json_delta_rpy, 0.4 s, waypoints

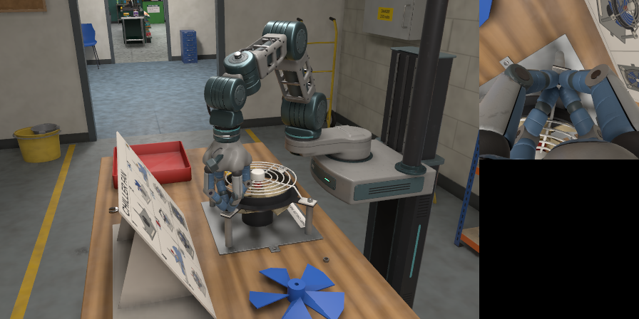R 533 301 125, 0 0 -100, 24 -97 0, 6, tips 0 -13 158, 12 0 157, 0 13 158, -13 0 157. Base. Camera 723 1159 597, -23 -90 -38, -97 25 -1

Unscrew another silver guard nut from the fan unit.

{"arm": {"position": {"x": 0.6, "y": -0.2, "z": -3.3}, "rotation": {"roll": 0.0, "pitch": 0.1, "yaw": -45.4}, "grip": 0.03, "thumb": {"thumb_x": 0.0, "thumb_y": 0.4, "thumb_z": -0.2}, "index": {"index_x": -0.3, "index_y": 0.0, "index_z": -0.1}, "middle": {"middle_x": 0.0, "middle_y": -1.0, "middle_z": -0.9}, "ring": {"ring_x": 0.7, "ring_y": 0.0, "ring_z": -0.3}}}
